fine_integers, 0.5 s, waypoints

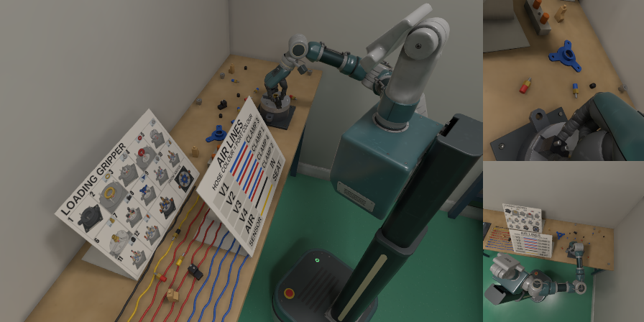R 535 -215 121, -8 -20 -98, 56 80 -21, 7, tips 15 30 124, 16 60 125, 7 45 63, -10 42 56, -22 42 51. Base. Camera -91 647 884, 47 -49 -73, -72 -69 0
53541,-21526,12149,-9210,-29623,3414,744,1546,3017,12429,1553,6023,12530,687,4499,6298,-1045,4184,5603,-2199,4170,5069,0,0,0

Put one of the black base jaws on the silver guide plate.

53764,-21267,11493,-9187,-29644,3409,0,1677,4130,12124,1757,4982,12234,679,4451,6321,-1068,4208,5604,-2156,4172,5052,10,-4,2
